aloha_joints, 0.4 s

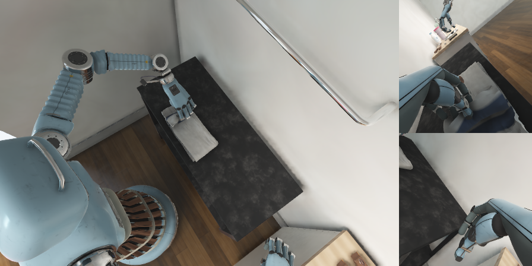R joints -9 66 26 105 93 -61 -31, 453 -413 153, 0 0 -100, 87 48 0, 32, tips 16 65 127, 25 113 127, 7 114 127, -11 114 122, -28 116 107. L joints 59 72 -70 76 -38 61 86, 509 233 64, 0 0 -100, -5 100 0, 0, tips 16 -79 123, 24 -95 128, 6 -95 127, -11 -90 122, -28 -93 106. Torso joints 334. Camera 328 -191 1015, 20 29 -94, 83 -55 0
[1.034, 1.249, -1.217, 1.327, -0.665, 1.066, 1.495, 0.00, 0.016, -0.079, 0.123, 0.024, -0.095, 0.128, 0.006, -0.095, 0.127, -0.011, -0.090, 0.122, -0.028, -0.093, 0.106, -0.149, 1.147, 0.456, 1.832, 1.620, -1.069, -0.544, 0.30, 0.016, 0.065, 0.127, 0.025, 0.113, 0.127, 0.007, 0.114, 0.127, -0.011, 0.114, 0.122, -0.028, 0.116, 0.107, 0.334]

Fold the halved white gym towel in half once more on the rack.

[0.999, 1.221, -1.214, 1.232, -0.656, 1.106, 1.419, 0.00, 0.018, -0.091, 0.118, 0.022, -0.081, 0.122, 0.006, -0.087, 0.125, -0.011, -0.090, 0.122, -0.028, -0.094, 0.106, -0.149, 1.147, 0.456, 1.831, 1.620, -1.069, -0.544, 0.29, 0.016, 0.064, 0.126, 0.025, 0.113, 0.127, 0.007, 0.114, 0.127, -0.011, 0.114, 0.122, -0.027, 0.116, 0.107, 0.334]
